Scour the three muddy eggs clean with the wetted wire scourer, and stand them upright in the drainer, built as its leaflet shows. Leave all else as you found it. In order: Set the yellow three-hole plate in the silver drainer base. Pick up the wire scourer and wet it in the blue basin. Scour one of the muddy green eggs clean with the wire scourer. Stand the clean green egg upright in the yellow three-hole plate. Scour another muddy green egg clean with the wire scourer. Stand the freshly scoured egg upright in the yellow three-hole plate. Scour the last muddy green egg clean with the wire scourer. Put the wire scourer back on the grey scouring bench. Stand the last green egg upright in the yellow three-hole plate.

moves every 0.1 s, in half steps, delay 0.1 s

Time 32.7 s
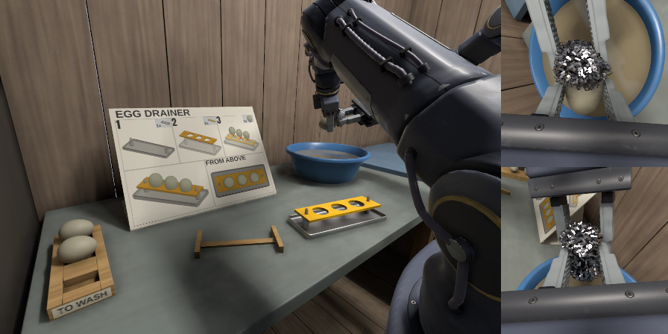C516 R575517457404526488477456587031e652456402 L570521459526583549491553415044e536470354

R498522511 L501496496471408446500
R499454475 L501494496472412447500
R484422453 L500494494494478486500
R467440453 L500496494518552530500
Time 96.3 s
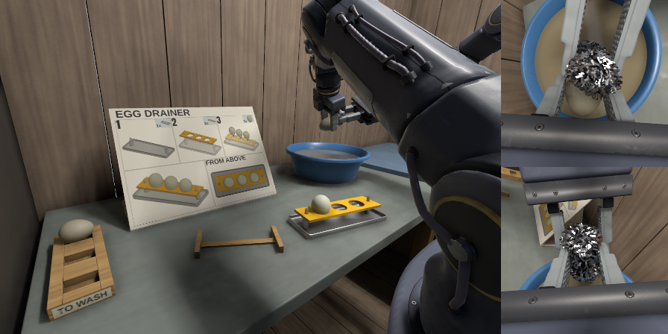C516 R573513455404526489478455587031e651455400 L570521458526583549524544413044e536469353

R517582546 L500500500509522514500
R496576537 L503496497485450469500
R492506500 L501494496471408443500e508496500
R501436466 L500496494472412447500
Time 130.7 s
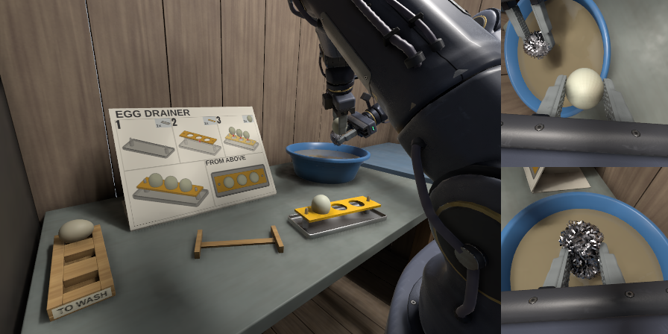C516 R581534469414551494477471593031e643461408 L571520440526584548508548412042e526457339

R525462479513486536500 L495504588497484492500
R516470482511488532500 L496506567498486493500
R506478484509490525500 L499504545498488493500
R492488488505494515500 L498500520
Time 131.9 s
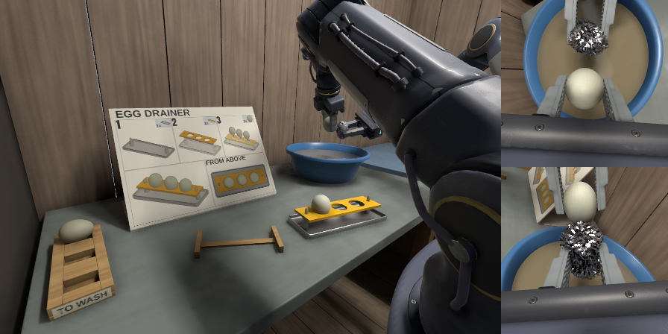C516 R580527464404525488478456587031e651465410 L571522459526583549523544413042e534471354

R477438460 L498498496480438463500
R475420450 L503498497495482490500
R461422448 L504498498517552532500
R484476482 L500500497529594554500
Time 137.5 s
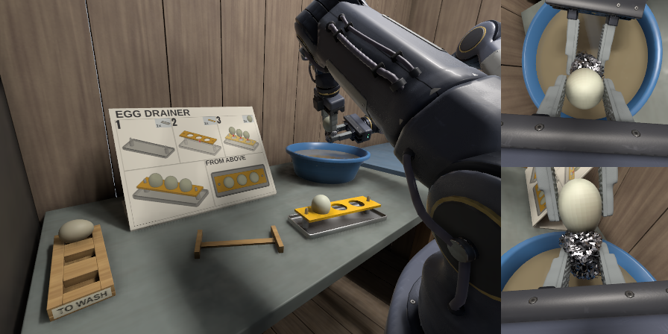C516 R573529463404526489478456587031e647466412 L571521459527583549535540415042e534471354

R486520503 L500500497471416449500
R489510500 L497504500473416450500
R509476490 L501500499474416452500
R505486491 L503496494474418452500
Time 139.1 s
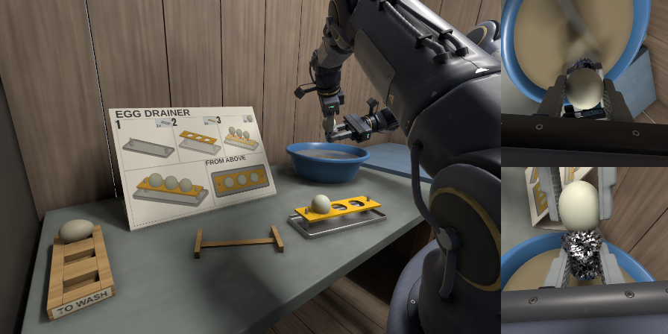C516 R572529464404526489478456587031e647466412 L570522459526583549495451587042e546465352

R505484488 L501498496495480487500
hold
hold
hold
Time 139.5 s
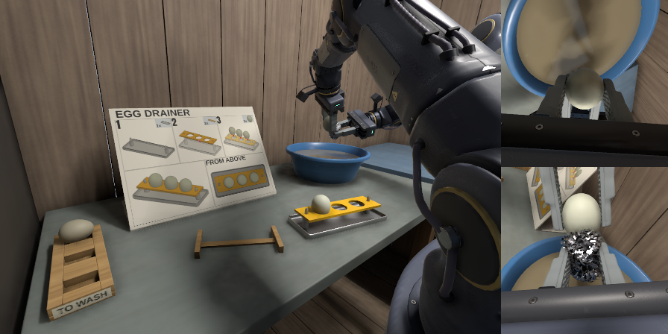C516 R574527462404526489478456587031e649463409 L571521459526583549477456587042e547465352

R508474486 L500498497489470482500
R510446471 L500498497483448468500
R491416451 L500498497495484490500
R468414446 L501500499515544525500
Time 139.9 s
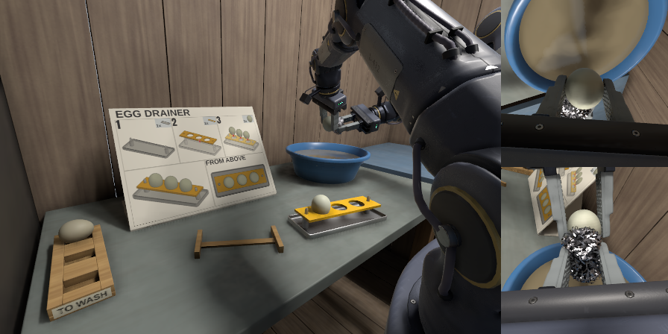C516 R576520459404526489478456587031e650459406 L571521459527583549454467582042e548465352

R487472485 L501500499527584550500
R520552535 L501500499529586551500
R519608561 L500498500506522514500
R495606550 L501494499485450469500
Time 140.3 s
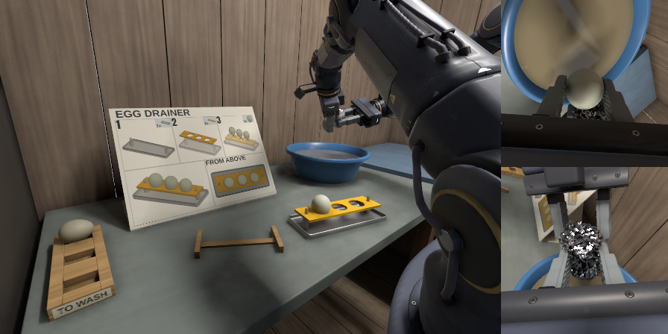C516 R575519459404526489477456587031e650456402 L571522459526583549509447584042e546466352

R494520503 L500494494472408444500
R510426460 L498496493474414449500
R492384435 L501496493494476486500
R462408441 L503498497517552529500
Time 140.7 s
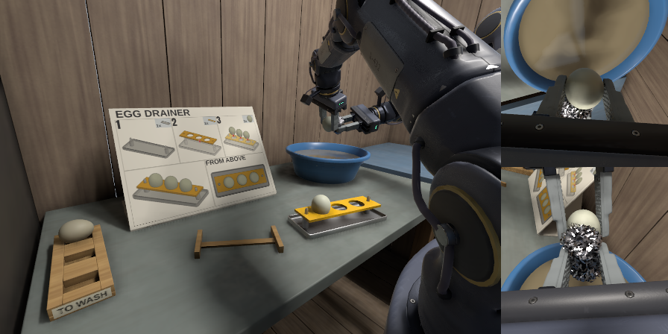C516 R576519459404526489478455587031e650460406 L571521459526583549449469580042e548464352

R484480485 L499500499529592554500
R524548533 L497500500528588553500
R526602560 L501498499506522514500
R501608552 L503496497485450469500
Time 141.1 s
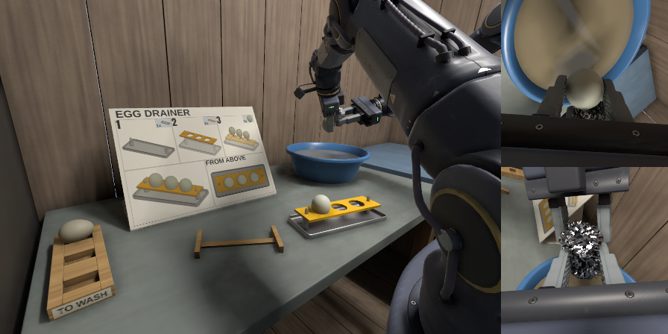C516 R575518458404526489478455587031e650455401 L570522459526583549509447585042e546465352

R496530507 L501494496472408444500
R507436463 L500494494472412447500
R489390438 L501494493494478486500
R464410442 L501498496518552530500
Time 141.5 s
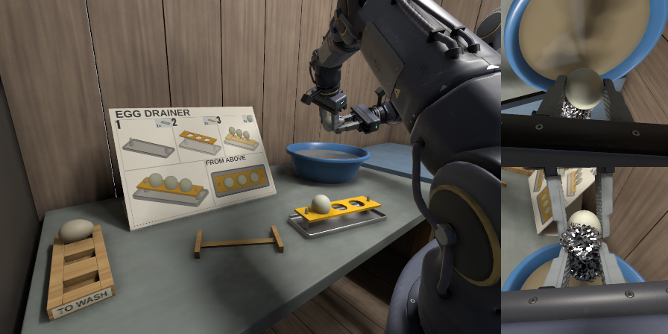C516 R576519458404526489478455587031e650460406 L571521459527583549449469580042e548464352

R485480486 L497502500529592554500
R525544532 L499500499528590553500
R530576547 L500500500512536522500
R506572535 L501496496494478486500e497500500
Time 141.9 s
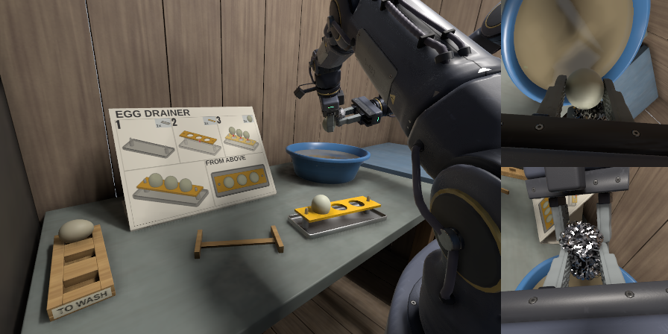C516 R575517458404526489478456587031e651455402 L571522459527583549511447584042e546466352

R487566526 L500494494483446468500
R484556520 L500494494485448469500
R494512503 L503498497497488492500
R506466481 L500498497509530517500
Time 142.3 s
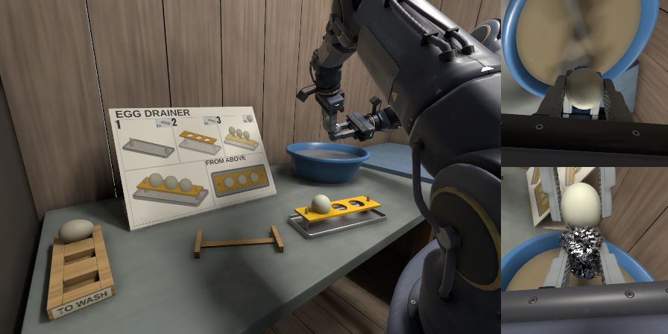C516 R574530464404526488477456587031e649465411 L571521459526583549476456587042e547465352

R513436468 L498498496518556533500
R506428464 L498500496517550529500
R481422455 L501502499500496497500
R461426451 L501500499480438463500
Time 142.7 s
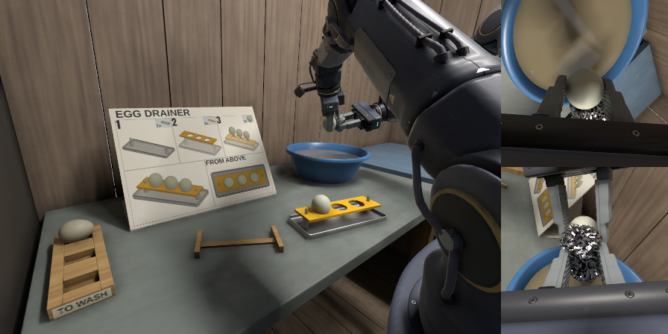C516 R576518458404526489478455587031e651458404 L571521459527583549511447584042e545465352

R487480482 L501496496469406445500
R525548526 L500496497472412447500
R526604557e486570574 L500498500494480489500
R499608554 L501496499517552532500
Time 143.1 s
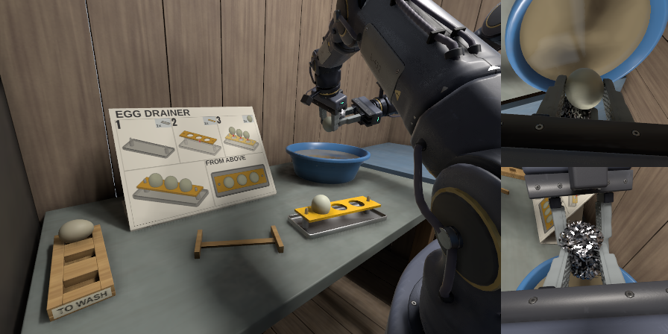C516 R575518458404526489478455587031e651455401 L571522459527583549448469580042e548465352

R496540519 L500494494531594555500
R508452477 L500496494529590551500
R494398445 L501496493508522512500
R469406439 L501498496485448469500
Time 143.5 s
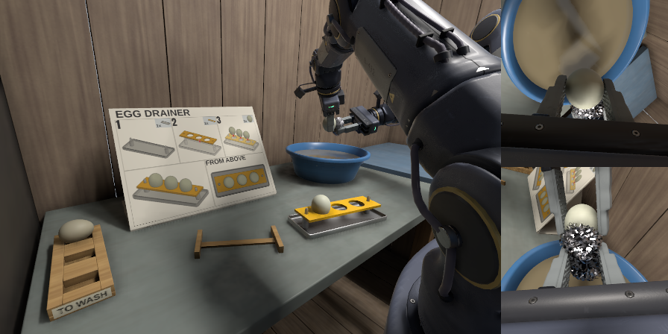C516 R576521460404526489478455587031e649461407 L571521459526583549509447584042e546465352

R489478482 L501500499472408444500
R523558532 L500500500472412447500
R516604556 L500500500494478486500
R486598544 L501494499517552529500
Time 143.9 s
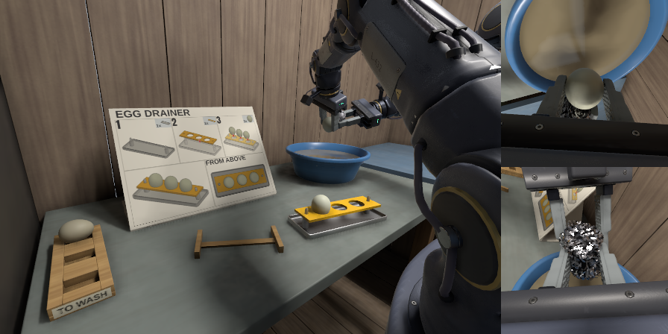C516 R576520459404526489478456587031e650457403 L571522459526583549449469580042e548465352

R485548519 L498494496529592554500
R506492497 L498496496528590553500
R511424464 L500498494508524515500
R501398443 L500498494485450469500
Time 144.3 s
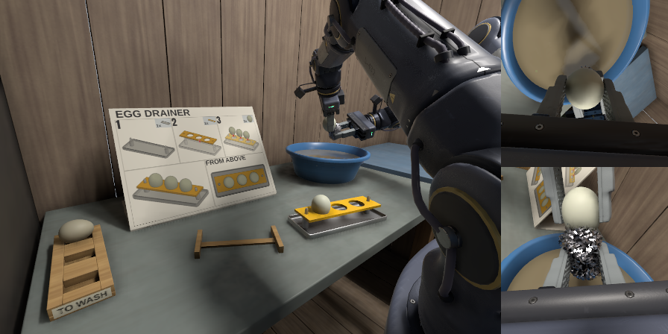C516 R575526463404526489478456587031e648464410 L571521459526583549509447584042e546465352

R498470479 L503498494472408444500
R501566528 L501500499471410446500e513504504
R489600547 L502502504494476486500
R471566525 L501498501515544525500
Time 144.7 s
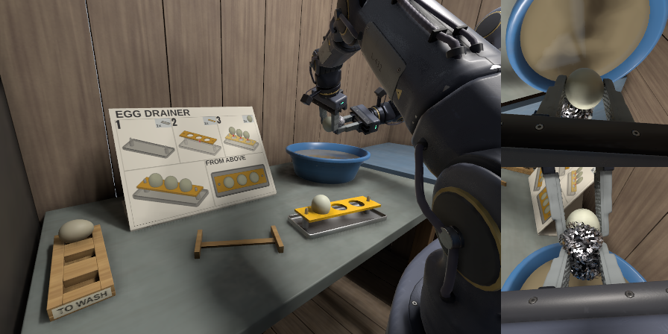C516 R575526462404526489478456587031e649460406 L570522459526583549449469580042e548465352

R470524503 L498494493518554530500
hold
hold
L501500499500500500500
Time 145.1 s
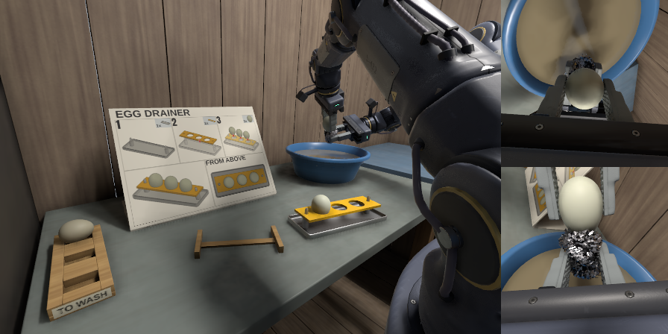C516 R571531463404526488477455587031e647466412 L570521459527583549478456587042e546465352

hold
hold
R503498497 L499496477
R508496497 L497494453
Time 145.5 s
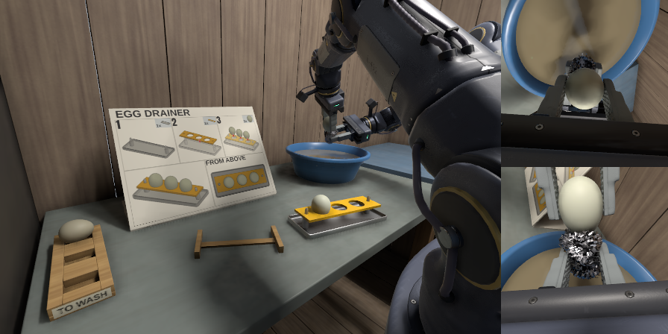C516 R571531464404526489478456587031e647466412 L571521459527583549478456587042e546465352

R515494498 L491492418499500501500
R520492499 L487496393493500505500
R520496502498502493500 L487508376485502508500
R514504505495506485500 L488524375476502511500
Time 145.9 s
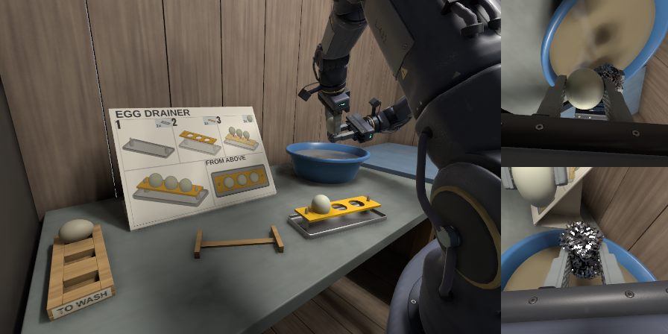C516 R574530464404526489477456587031e648466412 L569521442525584547479457588042e543453340

R505516510490510472500 L485544377468500517500
R499526513487514461500 L482558380460500523500
R494538516482518448500 L483566383456500524500
R489548517479522440500 L484570387457502523500
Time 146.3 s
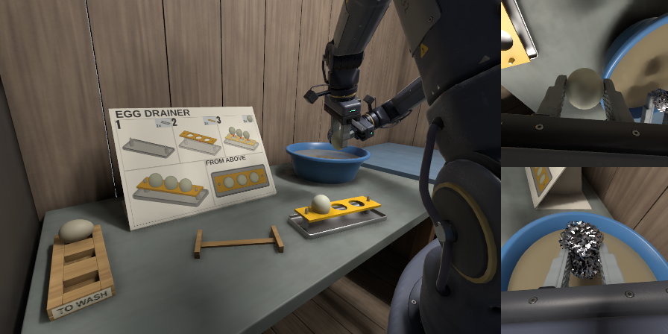C516 R576535466412546493476468592031e645462409 L566531417514595526483476596042e545445330

R488552519479522443500 L485568399464502518500
R487556518482520448500 L486566406469500515500
R488560516486516460500 L490556420482500511500e504500498
R486562515490512469500 L493550428489500506500
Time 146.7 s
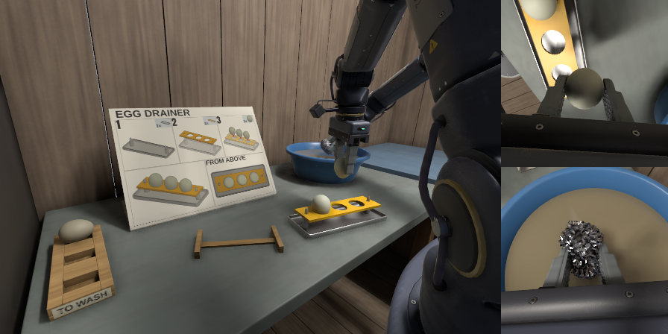C516 R573546471434575495481490598031e632461408 L563545397502600503485498599042e549444330

R486564515493510475500 L494534448
R485564513495508479500 L497522465
R488550510495506485500 L499510483
R493534505497504489500
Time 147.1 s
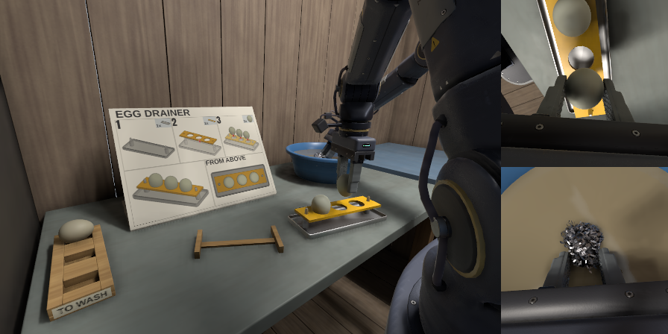C516 R570559474448585495487498599031e621467412 L562551388501600500486500599042e549444328

R497514503
hold
hold
hold
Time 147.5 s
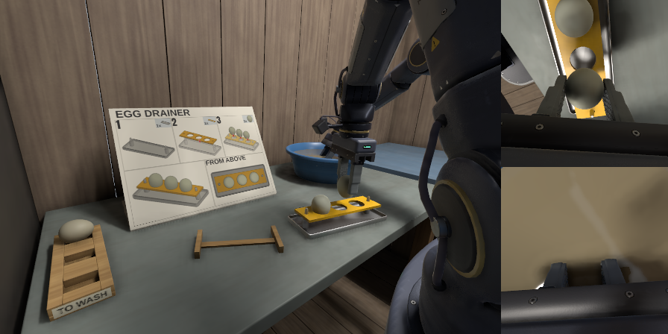C516 R570563475451587494488500599031e617471414 L562552388501600500486500599042e549444328

L493504496
L487512493
L483524489
L483530489500502500500
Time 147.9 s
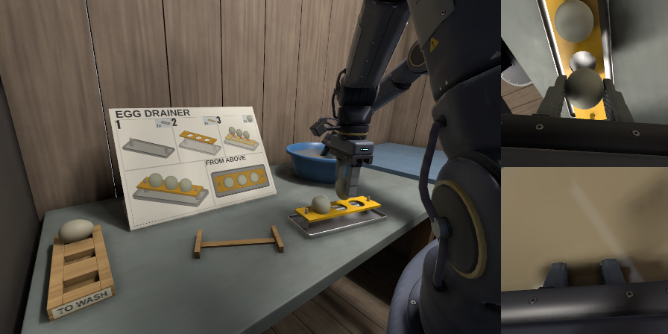C516 R570563475451587494488500599031e617471414 L561553387501600500486500599042e548444328

L487532493
L496530496
L500522497
L500514497503500500515
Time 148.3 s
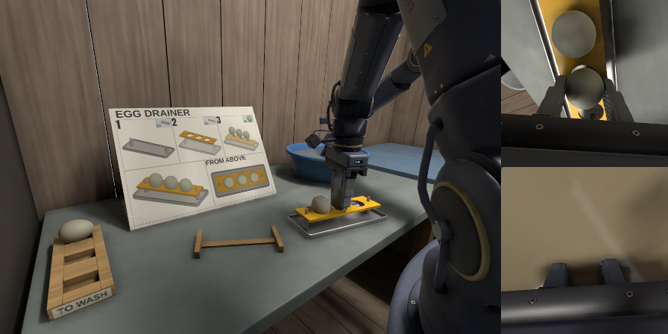C516 R570563475451587494488500599031e617471414 L559560386501600500487500599042e548446331

hold
L499500499
hold
hold
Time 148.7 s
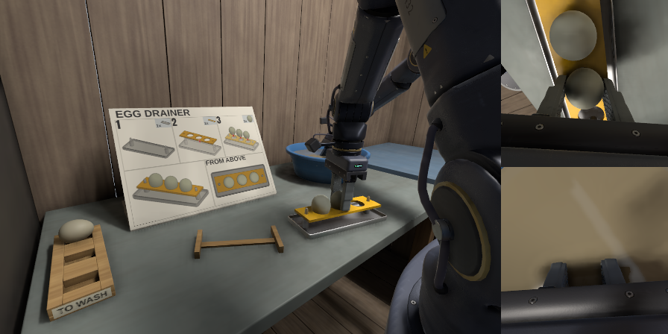C516 R570563475451587494488500599031e617471414 L559561386501600501487499599048e548446332

hold
hold
hold
L500486497
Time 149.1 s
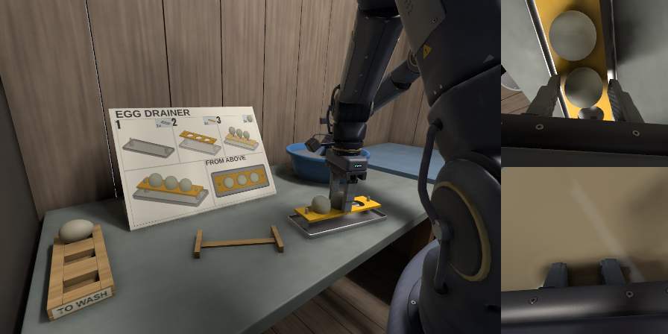C516 R570563475451587494488500599031e617471414 L559561387501600501487499599057e548446332

L498472496
L488458492500496500500
L473450488
L447456478500494500500
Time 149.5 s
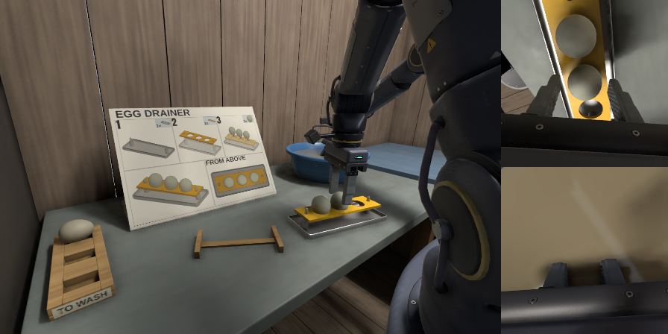C516 R570563475451587494488500599031e617471414 L557555386501600501485499599057e547444329

L422468469500492500500
L396484459499490501500
L382492457500490500500
L375498453500490500500
